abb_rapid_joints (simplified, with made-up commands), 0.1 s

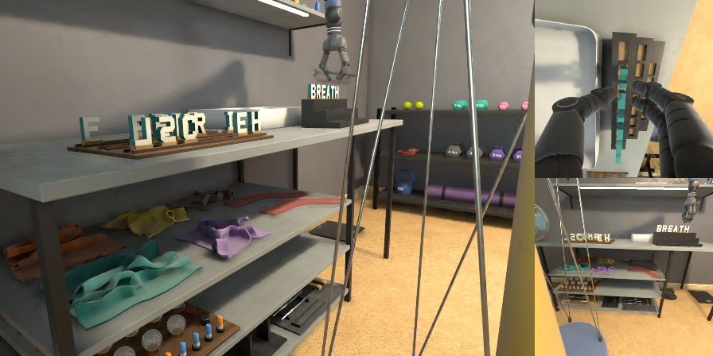R joints 94 62 -118 57 -71 13 -101, 754 -837 1019, -3 -1 -100, -99 -16 3, 23, tips 0 -23 176, 15 22 178, -15 23 178. Torso joints 911. Base. Camera -118 645 906, 64 -74 -21, -76 -65 -2
MoveAbsJ [93.7,61.7,-118.4,57.3,-70.8,13.5,-101.4], v10, fine, tool0;
g_MoveTo 23.4;
Set_thumb [0.0,-23.4,176.4];
Set_index [15.2,22.3,178.1];
Set_middle [-15.2,22.6,178.3];
Set_torso [911.1];
Set_base [0.0,0.0,0.0];

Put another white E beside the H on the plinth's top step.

MoveAbsJ [95.0,62.4,-116.5,63.9,-73.0,10.9,-96.0], v300, fine, tool0;
g_MoveTo 23.2;
Set_thumb [0.0,-23.8,176.4];
Set_index [15.2,22.4,178.0];
Set_middle [-15.2,23.0,178.3];
